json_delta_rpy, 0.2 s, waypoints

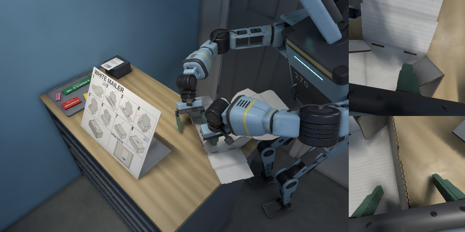R 605 -73 19, 2 50 -86, 100 0 2, 104. L 552 67 49, -9 -11 -99, 100 -3 -9, 0. Base. Camera 864 635 836, -17 -69 -71, -97 26 -2

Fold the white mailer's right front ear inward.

{"right": {"position": {"x": 0.9, "y": 1.3, "z": -12.3}, "rotation": {"roll": -0.9, "pitch": -1.5, "yaw": 0.0}}, "left": {"position": {"x": 10.7, "y": -18.3, "z": -5.0}, "rotation": {"roll": -0.3, "pitch": -4.4, "yaw": 0.6}}, "base": {"forward": 0.1, "left": -0.5, "turn_left": 0.0}}
